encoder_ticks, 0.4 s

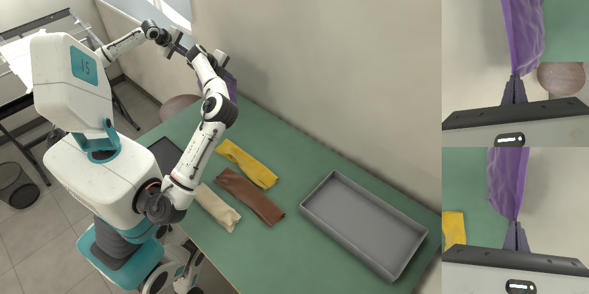R joints 124 7 -113 67 -90 73 -18, 666 -65 289, 63 -14 -77, 75 -17 64, 3. L joints 110 31 -94 61 90 -66 -71, 730 219 290, 63 -14 -77, -75 17 -64, 2. Torso joints 273. Base. Camera -154 -631 1025, 50 41 -76, 56 -82 -7
3458,2124,763,2813,1026,2883,1842,3,3305,2404,974,2742,3069,1298,1242,2,273,0,0,2048

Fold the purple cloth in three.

3451,2128,761,2825,1024,2879,1851,3,3295,2408,972,2750,3064,1301,1247,3,273,0,0,2048
